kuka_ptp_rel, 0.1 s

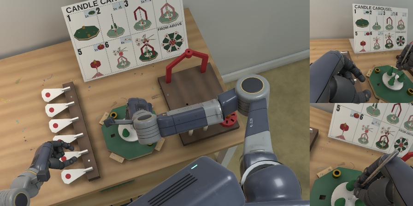R joints 19 76 -99 101 33 -83 112, 494 2 103, 9 22 -97, 95 -32 2, 0, tips 15 41 124, 21 51 125, 4 50 124, -12 47 122, -28 49 109. L joints 103 60 -96 120 91 -47 20, 407 203 182, 6 -71 -70, -100 1 -9, 8, tips 15 -31 124, 16 -63 125, 6 -44 75, -10 -40 66, -21 -39 60. Torso joints 647. Base. Camera -37 88 1307, 42 -14 -90, -32 -95 -1

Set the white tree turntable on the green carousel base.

R: PTP_REL {A1 0.18, A2 -0.01, A3 -0.03, A4 0.10, A5 -0.04, A6 0.05, A7 -0.05}
R: GRIP(51.1)
R: SET_thumb({thumb_x 0.1, thumb_y -17.3, thumb_z -0.4})
R: SET_index({index_x 1.4, index_y 23.3, index_z -0.6})
R: SET_middle({middle_x -0.1, middle_y 25.4, middle_z 1.8})
R: SET_ring({ring_x 2.0, ring_y -7.2, ring_z -20.3})
R: SET_little({little_x 7.0, little_y -9.0, little_z -13.0})
L: GRIP(7.9)
